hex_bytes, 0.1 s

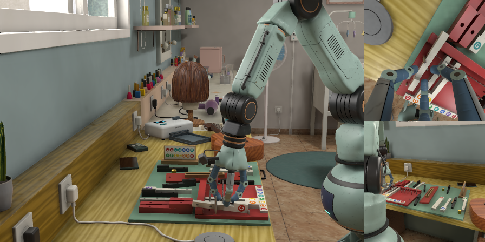R 118 462 1237, -12 99 1, 6 0 100, 30, tips 0 -23 147, 20 11 147, -20 12 147. Base. Camera 521, 0 20 98, 100 1 0

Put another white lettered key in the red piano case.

7FE802832800800800CA4800800800800800800800800800800800800
